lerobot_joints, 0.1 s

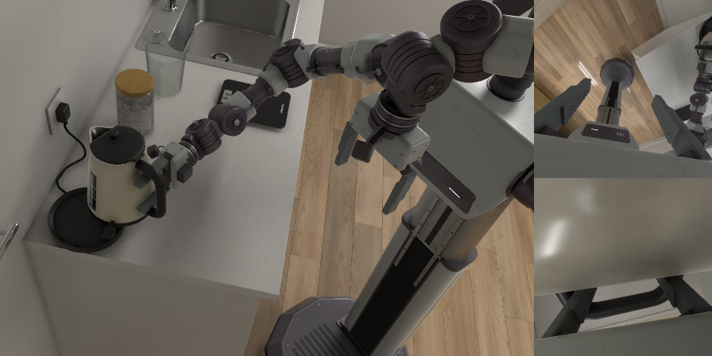R joints -5 56 -19 90 8 17 142, 570 -398 162, 93 35 -8, -7 -2 -100, 87. L joints 161 4 -123 105 -40 61 -162, 379 -4 522, 0 0 -100, 0 -100 0, 104. Torso joints 918. Camera 926 300 1163, -48 -45 -75, -80 59 16
{"right_j1.pos": -5.4, "right_j2.pos": 55.6, "right_j3.pos": -19.0, "right_j4.pos": 89.9, "right_j5.pos": 7.9, "right_j6.pos": 17.3, "right_j7.pos": 142.4, "right_grip.pos": 84, "left_j1.pos": 161.3, "left_j2.pos": 4.3, "left_j3.pos": -123.1, "left_j4.pos": 105.5, "left_j5.pos": -40.1, "left_j6.pos": 61.5, "left_j7.pos": -161.5, "left_grip.pos": 100, "t1.pos": 918.1}

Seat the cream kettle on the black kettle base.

{"right_j1.pos": 7.8, "right_j2.pos": 56.5, "right_j3.pos": -24.8, "right_j4.pos": 76.6, "right_j5.pos": -2.0, "right_j6.pos": 30.3, "right_j7.pos": 140.6, "right_grip.pos": 100, "left_j1.pos": 161.4, "left_j2.pos": 4.5, "left_j3.pos": -123.0, "left_j4.pos": 105.8, "left_j5.pos": -40.1, "left_j6.pos": 61.4, "left_j7.pos": -161.4, "left_grip.pos": 100, "t1.pos": 918.6}
